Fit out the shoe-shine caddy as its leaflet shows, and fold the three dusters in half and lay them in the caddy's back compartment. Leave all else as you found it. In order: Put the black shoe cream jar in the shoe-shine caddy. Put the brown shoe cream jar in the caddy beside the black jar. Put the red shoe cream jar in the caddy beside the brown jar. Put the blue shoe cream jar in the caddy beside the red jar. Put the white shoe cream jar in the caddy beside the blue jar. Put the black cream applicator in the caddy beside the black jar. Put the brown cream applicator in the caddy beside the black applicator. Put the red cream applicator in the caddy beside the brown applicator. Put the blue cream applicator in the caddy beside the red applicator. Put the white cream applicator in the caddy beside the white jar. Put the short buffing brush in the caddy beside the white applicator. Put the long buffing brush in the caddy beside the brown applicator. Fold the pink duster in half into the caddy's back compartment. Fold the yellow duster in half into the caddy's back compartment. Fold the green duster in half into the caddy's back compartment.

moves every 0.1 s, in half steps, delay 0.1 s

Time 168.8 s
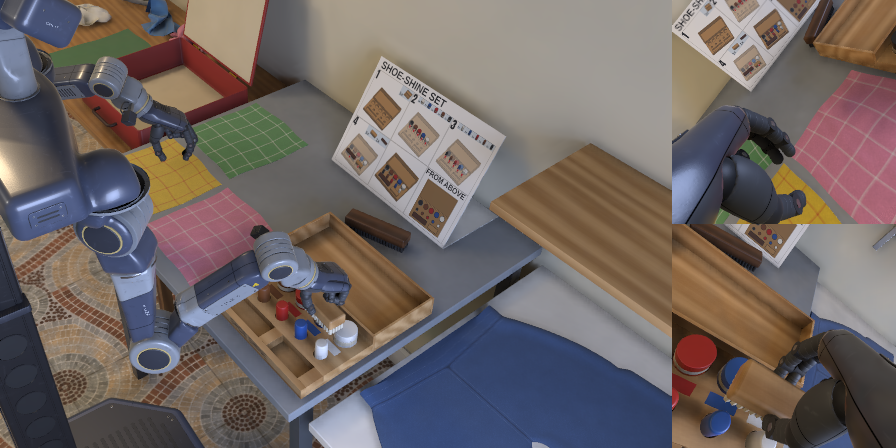C542 R503788510501600500581499558035t515522624i524571626m507572625r490543555l478542551e428786484 L420775610500600500404500473035t515478625i524429625m506428626r490460566l478461560e324747628

R436508446498494502500
R447518457500494500500
R465532472
R484544486
R495548494
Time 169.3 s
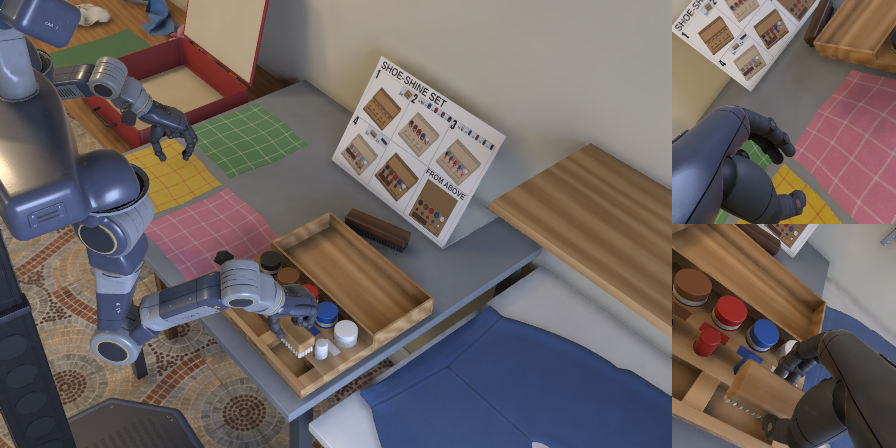C542 R490793499501600500579499562035t515522624i524571626m507572625r490543555l478542551e412787488 L419775610500600500404500473035t515478625i524429625m506428626r490460566l478461560e324747628

R500542496498500502500
R498530498
R498518498500500500500
R498508498
R500502498
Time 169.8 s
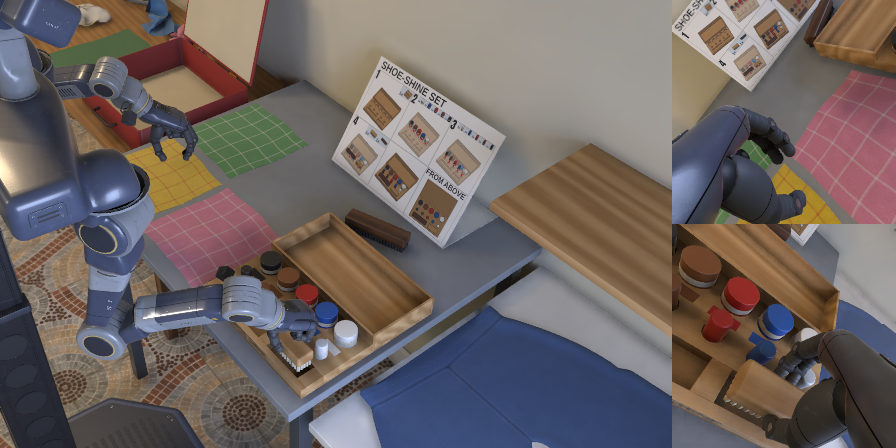C542 R490802498499600500579501562035t515522624i524571626m507572625r490543555l478542551e405785490 L420775610500600500404500473035t515478625i524429625m506428626r490460566l478461560e324747628

R500500498
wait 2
R500500498
R500502498
R500506498500502500500
R500508498
R498508498
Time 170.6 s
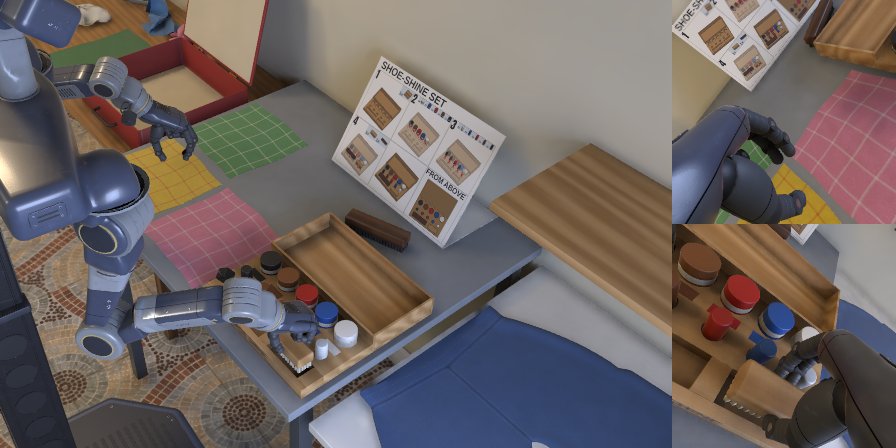C542 R490803498500600500579500561035t515522624i524571626m507572625r490543555l478542551e404785490 L420775610500600500404500473035t515478625i524429625m506428626r490460566l478461560e324747628

R498510498
R498510498
R498510498t503520495i498489497
R500508498
R500508498
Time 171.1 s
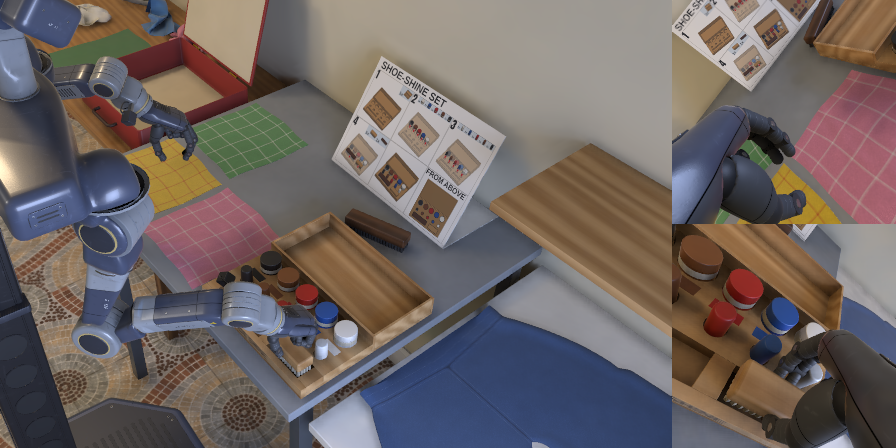C542 R490805498499600500579501561035t515522624i524571626m507572625r490543555l478542551e403785491 L420775610500600500404500473035t515478625i524429625m506428626r490460566l478461560e324747628

R500510498
R498510498
R498506498
Rt500520495m499491497
hold
